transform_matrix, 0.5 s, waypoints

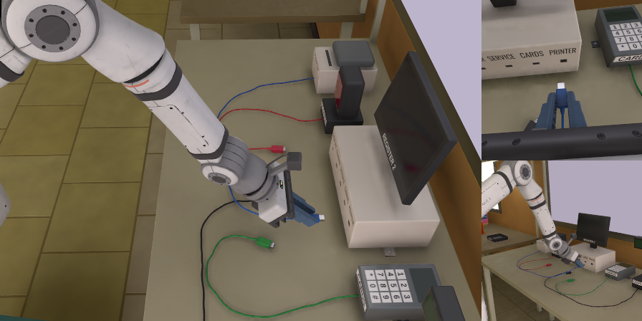R 716 259 60, 70 10 -71, 14 -99 0, 15. Camera 657 -320 814, -9 68 -73, 99 13 0
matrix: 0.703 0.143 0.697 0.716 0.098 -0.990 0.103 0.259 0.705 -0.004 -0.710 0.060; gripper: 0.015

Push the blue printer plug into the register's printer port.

matrix: 0.695 0.133 0.706 0.748 0.089 -0.991 0.099 0.258 0.713 -0.006 -0.701 0.053; gripper: 0.000
